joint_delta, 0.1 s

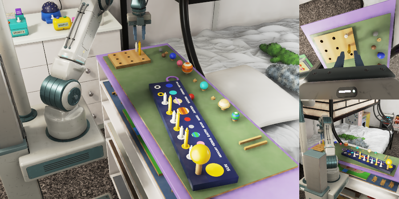R joints -37 40 5 69 -3 72 144, 529 397 122, -1 0 -100, 98 -20 -1, 29. Torso joints 542. Base. Camera -49 -999 754, 34 76 -56, 91 -42 -1

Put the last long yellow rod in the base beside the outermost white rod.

R500511497529500460500500 B500500500
